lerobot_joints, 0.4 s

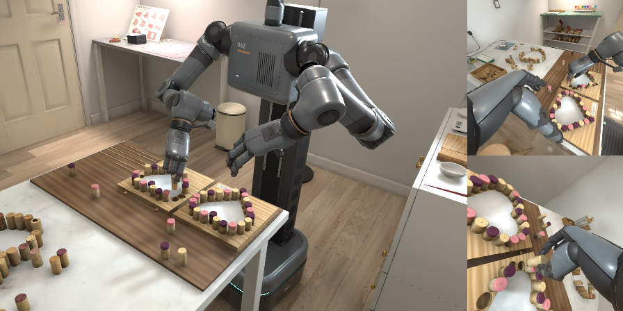R joints 36 25 -57 109 16 -71 22, 539 54 111, 22 -14 -97, 67 74 5, 8, tips 16 29 123, 25 61 124, 6 45 63, -13 42 57. L joints 21 60 8 101 99 -97 3, 512 328 281, -36 -36 -86, -82 57 10, 96, tips 17 13 122, 29 -106 123, 6 -107 125, -18 -107 121. Torso joints 630. Base. Camera 1107 771 675, -67 -58 -47, -68 73 6
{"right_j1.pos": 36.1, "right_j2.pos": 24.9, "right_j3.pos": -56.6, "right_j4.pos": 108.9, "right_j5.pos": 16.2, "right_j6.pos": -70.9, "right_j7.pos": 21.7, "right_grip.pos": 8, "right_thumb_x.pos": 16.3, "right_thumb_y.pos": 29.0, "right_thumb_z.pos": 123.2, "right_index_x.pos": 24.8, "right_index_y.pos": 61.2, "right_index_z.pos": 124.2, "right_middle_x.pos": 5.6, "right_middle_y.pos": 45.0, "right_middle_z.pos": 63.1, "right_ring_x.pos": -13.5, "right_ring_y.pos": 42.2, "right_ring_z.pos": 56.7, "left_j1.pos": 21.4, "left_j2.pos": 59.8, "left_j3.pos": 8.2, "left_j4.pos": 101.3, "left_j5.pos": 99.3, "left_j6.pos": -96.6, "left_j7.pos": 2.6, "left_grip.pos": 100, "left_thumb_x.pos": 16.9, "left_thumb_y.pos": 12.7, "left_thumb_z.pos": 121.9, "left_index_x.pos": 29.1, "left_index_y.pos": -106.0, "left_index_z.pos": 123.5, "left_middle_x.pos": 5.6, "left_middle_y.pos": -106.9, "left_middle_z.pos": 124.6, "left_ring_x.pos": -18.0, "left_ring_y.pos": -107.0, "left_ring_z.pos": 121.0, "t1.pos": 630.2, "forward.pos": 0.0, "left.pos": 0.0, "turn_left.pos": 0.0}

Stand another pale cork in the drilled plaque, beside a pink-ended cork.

{"right_j1.pos": 35.2, "right_j2.pos": 24.8, "right_j3.pos": -57.3, "right_j4.pos": 107.5, "right_j5.pos": 15.3, "right_j6.pos": -69.1, "right_j7.pos": 21.7, "right_grip.pos": 0, "right_thumb_x.pos": 18.2, "right_thumb_y.pos": 38.5, "right_thumb_z.pos": 121.1, "right_index_x.pos": 23.9, "right_index_y.pos": 52.7, "right_index_z.pos": 121.3, "right_middle_x.pos": 5.6, "right_middle_y.pos": 44.6, "right_middle_z.pos": 63.6, "right_ring_x.pos": -13.4, "right_ring_y.pos": 42.2, "right_ring_z.pos": 56.6, "left_j1.pos": 21.4, "left_j2.pos": 59.8, "left_j3.pos": 8.2, "left_j4.pos": 101.3, "left_j5.pos": 99.3, "left_j6.pos": -96.6, "left_j7.pos": 2.6, "left_grip.pos": 100, "left_thumb_x.pos": 16.9, "left_thumb_y.pos": 12.7, "left_thumb_z.pos": 121.9, "left_index_x.pos": 29.1, "left_index_y.pos": -106.0, "left_index_z.pos": 123.5, "left_middle_x.pos": 5.6, "left_middle_y.pos": -106.9, "left_middle_z.pos": 124.6, "left_ring_x.pos": -18.0, "left_ring_y.pos": -107.0, "left_ring_z.pos": 121.0, "t1.pos": 630.1, "forward.pos": 0.0, "left.pos": 0.0, "turn_left.pos": 0.0}
